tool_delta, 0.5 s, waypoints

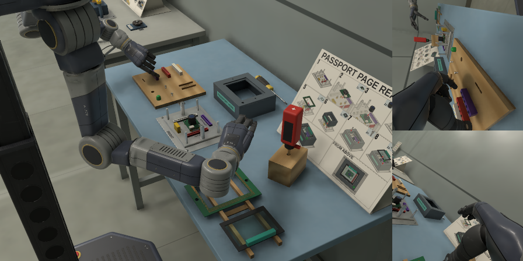R 68 697 888, 23 74 63, 25 -67 70, 96, tips 15 -12 123, 21 106 124, 4 106 125, -13 107 122, -28 104 102. L -221 798 1522, 61 74 29, -43 0 90, 50, tips 15 -2 124, 15 -92 125, 6 -43 75, -10 -40 67, -21 -39 60. Base. Camera 845, -3 59 81, 100 6 0

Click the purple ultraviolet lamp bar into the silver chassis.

R500500500t500500500 L512500513499500500501t500500500i500500500m500500500r500500499l501500500 B500500500
